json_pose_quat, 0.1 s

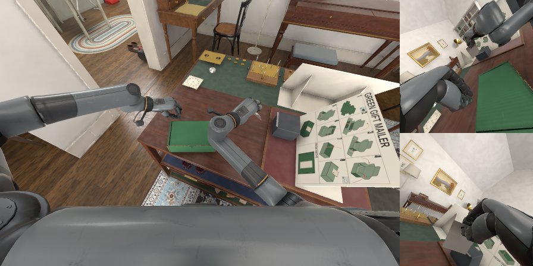R 549 -228 1005, 53 -55 -65, 27 -61 74, 0, tips 17 43 122, 24 54 124, 6 57 124, -13 55 120. L 547 109 946, 13 -36 -93, -31 87 -38, 0, tips 16 -40 123, 24 -51 125, 6 -50 124, -13 -51 121. Base. Head 0 58. Camera 119 0 1478, 53 0 -85, 0 -100 0
{"right": {"position": [0.549, -0.228, 1.005], "rotation": [0.369, 0.876, 0.239, 0.199], "gripper": 0.000, "thumb": [0.017, 0.043, 0.122], "index": [0.024, 0.054, 0.124], "middle": [0.006, 0.057, 0.124], "ring": [-0.013, 0.055, 0.120]}, "left": {"position": [0.547, 0.109, 0.946], "rotation": [0.034, -0.165, 0.967, -0.190], "gripper": 0.000, "thumb": [0.016, -0.040, 0.123], "index": [0.024, -0.051, 0.125], "middle": [0.006, -0.050, 0.124], "ring": [-0.013, -0.051, 0.121]}, "base": [0.000, 0.000, 0.000], "head": [0.000, 1.014]}

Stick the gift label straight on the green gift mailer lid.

{"right": {"position": [0.541, -0.191, 1.004], "rotation": [0.352, 0.855, 0.306, 0.227], "thumb": [0.019, 0.055, 0.118], "index": [0.023, 0.043, 0.120], "middle": [0.006, 0.050, 0.121], "ring": [-0.013, 0.054, 0.120]}, "left": {"position": [0.547, 0.109, 0.945], "thumb": [0.017, -0.044, 0.122], "index": [0.024, -0.049, 0.124], "middle": [0.006, -0.049, 0.123]}, "head": [-0.002, 1.013]}
